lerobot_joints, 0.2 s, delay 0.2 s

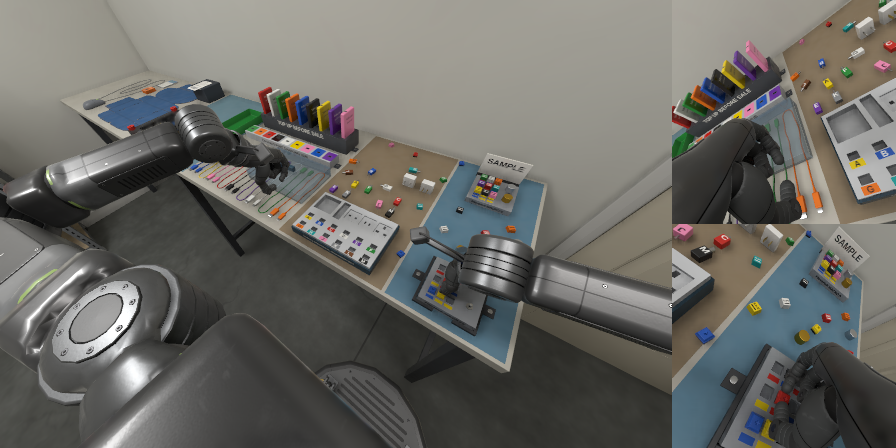R joints 90 20 -97 117 53 -88 100, 406 8 19, -16 3 -99, 99 0 -16, 4, tips 18 33 107, 19 59 109, 7 44 67, -10 41 59, -21 40 54. L joints 99 107 -87 129 71 -64 37, 357 459 122, 0 0 -100, -98 -20 0, 10, tips 18 -29 106, 18 -65 108, 6 -43 74, -10 -40 66, -21 -39 59. Torso joints 220. Base. Head 37 46. Camera 111 51 501, 47 42 -78, 60 -80 -7
{"right_j1.pos": 90.3, "right_j2.pos": 19.9, "right_j3.pos": -96.8, "right_j4.pos": 117.1, "right_j5.pos": 53.0, "right_j6.pos": -87.6, "right_j7.pos": 100.5, "right_grip.pos": 4, "right_thumb_x.pos": 17.5, "right_thumb_y.pos": 32.6, "right_thumb_z.pos": 106.9, "right_index_x.pos": 18.6, "right_index_y.pos": 58.7, "right_index_z.pos": 108.6, "right_middle_x.pos": 6.8, "right_middle_y.pos": 43.9, "right_middle_z.pos": 66.5, "right_ring_x.pos": -9.6, "right_ring_y.pos": 41.0, "right_ring_z.pos": 59.5, "right_little_x.pos": -21.3, "right_little_y.pos": 39.9, "right_little_z.pos": 54.1, "left_j1.pos": 98.7, "left_j2.pos": 107.2, "left_j3.pos": -86.7, "left_j4.pos": 128.6, "left_j5.pos": 71.4, "left_j6.pos": -64.2, "left_j7.pos": 37.2, "left_grip.pos": 10, "left_thumb_x.pos": 18.0, "left_thumb_y.pos": -29.3, "left_thumb_z.pos": 106.3, "left_index_x.pos": 17.7, "left_index_y.pos": -65.3, "left_index_z.pos": 108.1, "left_middle_x.pos": 6.5, "left_middle_y.pos": -43.2, "left_middle_z.pos": 74.3, "left_ring_x.pos": -9.7, "left_ring_y.pos": -40.5, "left_ring_z.pos": 66.1, "left_little_x.pos": -21.3, "left_little_y.pos": -39.1, "left_little_z.pos": 59.4, "t1.pos": 219.8, "forward.pos": 0.0, "left.pos": 0.0, "turn_left.pos": 0.0, "pan.pos": 37.3, "tilt.pos": 45.8}

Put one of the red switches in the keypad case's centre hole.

{"right_j1.pos": 91.0, "right_j2.pos": 20.1, "right_j3.pos": -95.8, "right_j4.pos": 117.5, "right_j5.pos": 54.0, "right_j6.pos": -88.0, "right_j7.pos": 100.1, "right_grip.pos": 10, "right_thumb_x.pos": 17.5, "right_thumb_y.pos": 28.0, "right_thumb_z.pos": 106.7, "right_index_x.pos": 17.6, "right_index_y.pos": 65.1, "right_index_z.pos": 108.5, "right_middle_x.pos": 6.8, "right_middle_y.pos": 42.9, "right_middle_z.pos": 69.5, "right_ring_x.pos": -9.6, "right_ring_y.pos": 41.0, "right_ring_z.pos": 61.5, "right_little_x.pos": -21.3, "right_little_y.pos": 39.9, "right_little_z.pos": 56.1, "left_j1.pos": 98.7, "left_j2.pos": 107.2, "left_j3.pos": -86.7, "left_j4.pos": 128.6, "left_j5.pos": 71.4, "left_j6.pos": -64.2, "left_j7.pos": 37.2, "left_grip.pos": 11, "left_thumb_x.pos": 18.0, "left_thumb_y.pos": -29.0, "left_thumb_z.pos": 106.3, "left_index_x.pos": 17.6, "left_index_y.pos": -65.2, "left_index_z.pos": 108.1, "left_middle_x.pos": 6.5, "left_middle_y.pos": -43.2, "left_middle_z.pos": 74.5, "left_ring_x.pos": -9.8, "left_ring_y.pos": -40.5, "left_ring_z.pos": 66.2, "left_little_x.pos": -21.5, "left_little_y.pos": -39.6, "left_little_z.pos": 59.0, "t1.pos": 219.8, "forward.pos": 0.0, "left.pos": 0.0, "turn_left.pos": 0.0, "pan.pos": 37.2, "tilt.pos": 45.8}
